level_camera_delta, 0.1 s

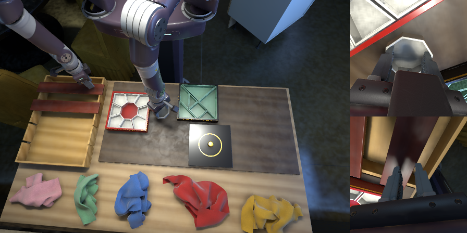R -446 756 454, 0 100 1, -47 -1 88, 26. L -95 811 327, 0 100 0, 70 0 72, 55. Base. Camera 1645, -3 94 34, 100 3 0

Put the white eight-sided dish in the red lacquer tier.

R500500500 L499485500500500500508 B500500500
